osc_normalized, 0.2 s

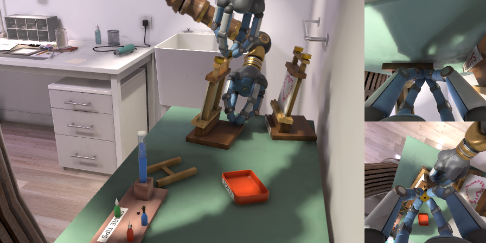R 593 298 1066, -16 6 -99, 85 -51 -17, 19, tips 0 -19 179, 18 1 179, -1 19 179, -20 -1 179. L 625 309 853, -24 -71 -67, 82 22 -52, 4, tips 0 9 175, 10 -3 175, -2 -15 178, -15 0 178. Camera 555 -733 1283, -8 92 -39, 100 9 1

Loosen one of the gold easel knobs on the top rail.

[-0.008, 0.004, 0.001, 0.088, -0.033, 0.570, 0.97, 0.000, 0.000, 0.000, -0.006, -0.001, -0.002, 0.002, -0.007, -0.005, 0.000, 0.000, 0.000, 0.000, 0.000, 0.000, 0.000, 0.000, 0.000, 0.96, 0.000, -0.008, -0.001, -0.012, -0.005, -0.004, 0.000, 0.014, -0.006, 0.014, -0.006, -0.010]
